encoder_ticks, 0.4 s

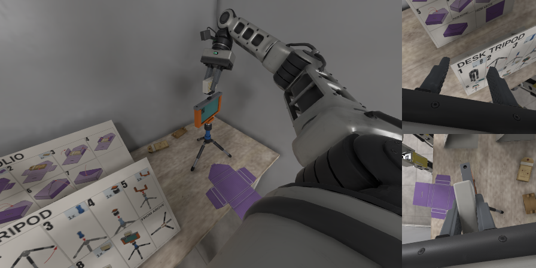R joints 99 58 -78 55 115 -115 -95, 467 -399 1151, -13 49 -86, 97 23 -1, 21. L joints 26 64 2 124 -95 96 0, 401 298 1095, 40 -32 -86, -62 -78 0, 60. Torso joints 456. Base. Head -40 40. Camera 105 -55 1338, 59 -49 -64, -64 -77 0
3175,2708,1158,2674,3356,738,972,21,2342,2779,2069,3459,972,3144,2043,60,456,0,0,2048,1593,2504

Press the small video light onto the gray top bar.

3149,2726,1163,2696,3359,765,970,1,2342,2779,2069,3459,973,3144,2043,60,456,0,0,2048,1594,2504
